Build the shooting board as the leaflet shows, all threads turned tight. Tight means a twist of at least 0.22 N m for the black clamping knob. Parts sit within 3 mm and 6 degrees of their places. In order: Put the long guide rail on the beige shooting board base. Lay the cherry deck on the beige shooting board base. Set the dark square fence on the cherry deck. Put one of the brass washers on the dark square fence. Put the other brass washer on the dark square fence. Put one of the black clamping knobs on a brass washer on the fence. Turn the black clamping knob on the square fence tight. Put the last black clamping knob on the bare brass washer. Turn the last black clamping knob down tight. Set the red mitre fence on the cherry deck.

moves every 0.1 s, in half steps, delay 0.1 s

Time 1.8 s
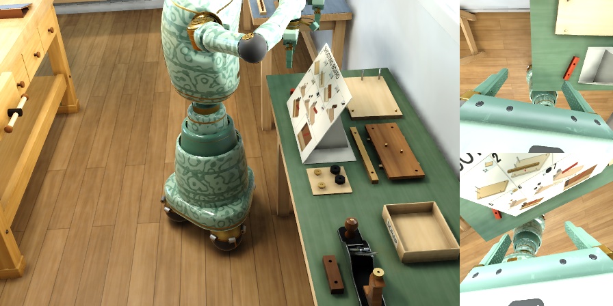C536 R548725695500600500482500402110e511683633 L586729785500600500481500402110e561685852

hold
R498494501 L498494501e496486502
R498480501e492474501 L498480501e491460499
R496464500e486452504 L496462500e485440500
R496452500499500498500e485440504 L496450500499500498500e483428496
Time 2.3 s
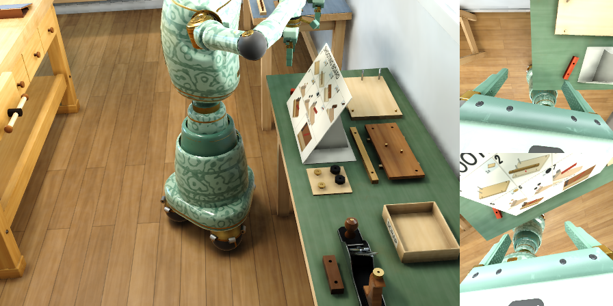C536 R548722695500600500482500402110e511680634 L586726785500600500481500402110e560681852

R496444502e485436506 L498444501e483426496
R500442500e486436508 L500442500e483426496
R502452499e489448505 L500452500e487440495
R500462500e491456504 L500462500e490452496
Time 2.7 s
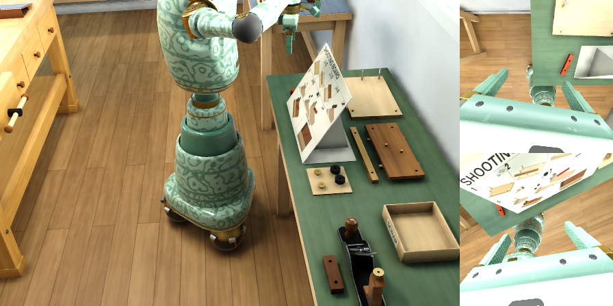C536 R548710695501600500481500402110e507666635 L585714785501600500481500402110e556665851

R500468500e493462503 L500468500e492460497
R500466500e493460503 L500468500e492458497
R500472500e493458503 L500472500e494456496
R500486500e496472502 Le494470496
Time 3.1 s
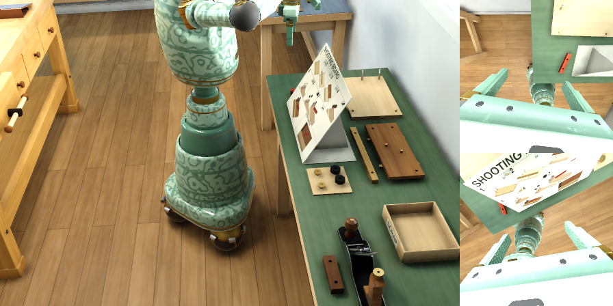C536 R548702695501600500482500402110e506657636 L586707785501600500481500402110e554655850

L500498500
R500500500501500502500
L502496499500500500500
L498496501
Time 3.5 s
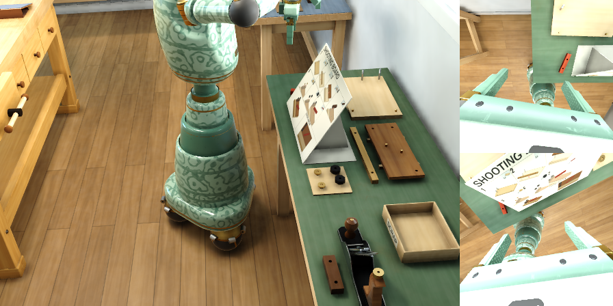C536 R548702695500600500482500402110e505654636 L586706785501600500481500402110e553651850

hold
B502496496
B506487487
B511476476
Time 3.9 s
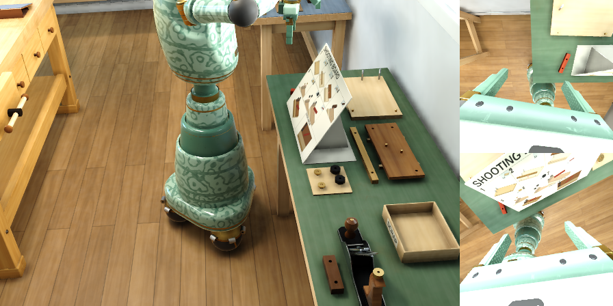C536 R547701693500600500480500402110e504654633 L587706781501600499479499402110e555651846

B515466466
B518458459
B520454455
B520453454
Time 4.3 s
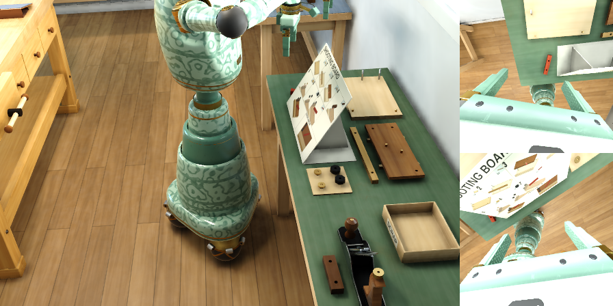C536 R543701667500600500470500405110e496654617 L592706752501600500469500405110e565651825

B519455456
R498498501 B517461461
B513469469
B509480480
